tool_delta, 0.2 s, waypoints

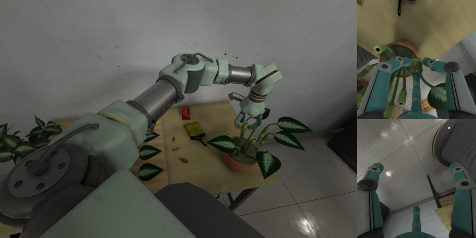R 475 500 -183, 0 100 0, -65 0 76, 142, tips 0 -82 147, 71 41 147, -71 41 147. L 290 506 450, -1 100 1, 10 -1 100, 31, tips 0 24 146, 20 -11 146, -21 -12 146. Base. Head 40 46. Camera 700, 0 72 69, 100 0 0

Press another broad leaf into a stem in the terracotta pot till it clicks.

R500500500500500499500 L500500460500500500501t500501500i500500500m499500500 B500500500
